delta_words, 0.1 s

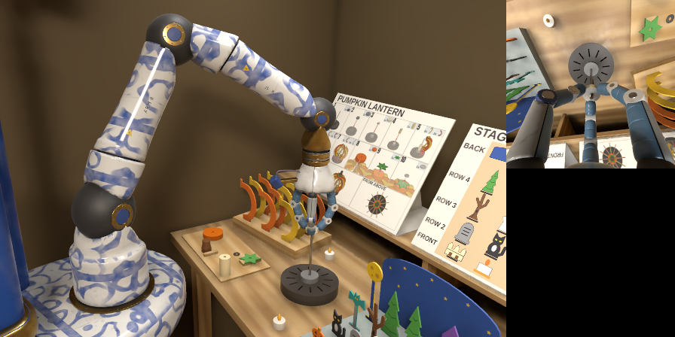R 135 447 903, 0 100 0, 21 0 98, 22, tips 0 -17 146, 17 10 146, -17 10 146. Base. Camera 616, 0 33 95, 100 -1 0

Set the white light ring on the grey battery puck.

R down 5 close 15t500505498i493496497m507497498 B500500500
